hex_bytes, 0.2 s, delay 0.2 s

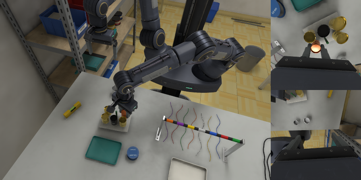R -132 528 628, 0 100 0, -97 0 25, 110. L -25 709 420, 0 100 0, -76 0 65, 32. Camera 775, 3 78 62, 100 -4 0

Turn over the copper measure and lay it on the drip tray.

8A67B081C8B88E47B65D18047FF6B8800800800CB9
